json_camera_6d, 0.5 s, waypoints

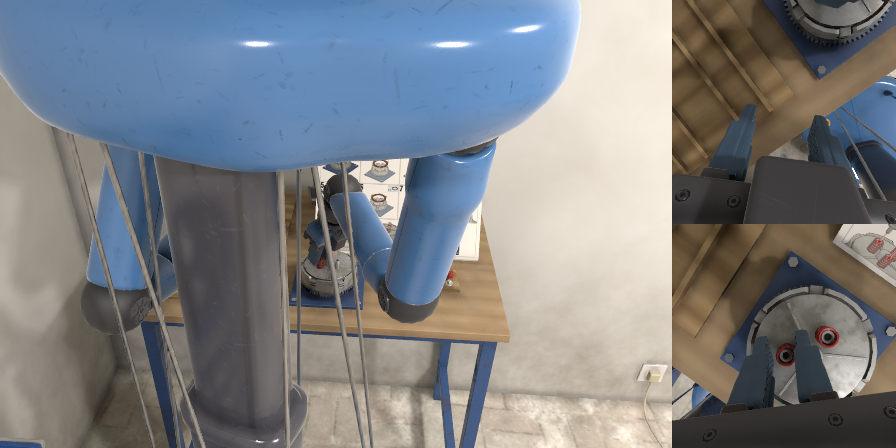R -40 73 1377, -24 62 74, 76 -36 55, 23. L -165 72 1285, 13 61 78, 61 57 -55, 50. Base. Camera 920, 1 -83 -56
{"right": {"position": [-0.040, 0.073, 1.377], "rotation": [-0.605, -0.695, 0.388, 0.758, -0.355, 0.546], "gripper": 0.023}, "left": {"position": [-0.165, 0.072, 1.285], "rotation": [0.779, -0.551, 0.299, 0.613, 0.571, -0.546], "gripper": 0.050}, "base": [0.000, 0.000, 0.000]}

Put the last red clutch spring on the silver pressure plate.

{"right": {"position": [-0.033, 0.055, 1.368], "rotation": [-0.599, -0.696, 0.395, 0.766, -0.356, 0.535], "gripper": 0.023}, "left": {"position": [-0.165, 0.072, 1.286], "rotation": [0.783, -0.546, 0.297, 0.607, 0.570, -0.554], "gripper": 0.050}, "base": [0.000, 0.001, 0.000]}
